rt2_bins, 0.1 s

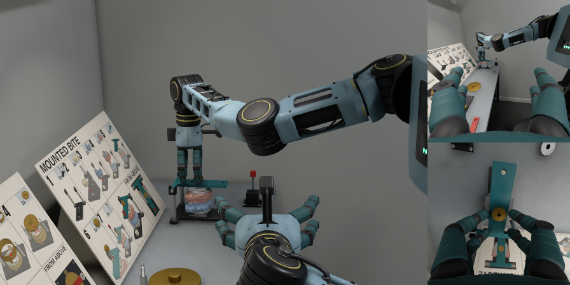R 394 -641 113, 0 0 -100, 32 95 1, 31, tips 19 -24 131, 19 24 131, -19 23 131, -19 -23 131. L 450 41 298, -34 -94 -7, -94 34 0, 112, tips 19 66 131, 19 -66 131, -19 -66 131, -19 66 131. Base. Camera 754 843 679, -26 -92 -30, -96 28 -3

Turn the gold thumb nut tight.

0 128 128 128 128 128 128 184 128 128 128 128 128 128 128 128 128 128 128 128 128 128 128 128 128 128 0 128 128 128 128 128 128 128 128 128 128 128 128 128 128 128
